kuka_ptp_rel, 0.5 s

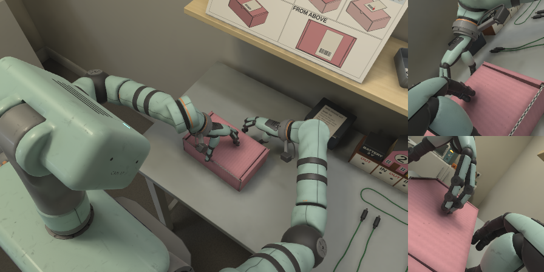R joints 59 27 -30 65 124 -87 -32, 559 -38 854, -15 36 -92, 10 93 34, 37, tips 13 14 104, 17 64 105, 3 64 105. L joints 65 37 -57 119 71 -97 102, 448 -10 888, -12 -20 -97, -95 31 5, 81, tips 13 11 103, 18 -91 103, 4 -92 105. Torso joints 207. Base. Camera 58 -254 1653, 43 34 -83, 63 -78 0

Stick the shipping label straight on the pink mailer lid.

R: PTP_REL {A1 -10.41, A2 10.28, A3 6.68, A4 24.71, A5 -20.72, A6 23.73, A7 18.11}
R: GRIP(19.5)
R: SET_thumb({thumb_x 0.6, thumb_y 6.1, thumb_z -0.5})
R: SET_index({index_x -0.1, index_y -5.4, index_z -0.5})
R: SET_middle({middle_x 0.0, middle_y -3.8, middle_z 0.0})
L: PTP_REL {A1 -8.98, A2 11.50, A3 10.26, A4 0.58, A5 5.07, A6 29.16, A7 -47.25}
L: GRIP(71.5)
L: SET_thumb({thumb_x 0.3, thumb_y -6.7, thumb_z 0.1})
L: SET_index({index_x 0.5, index_y 5.6, index_z 1.3})
L: SET_middle({middle_x -0.4, middle_y 7.8, middle_z -0.2})
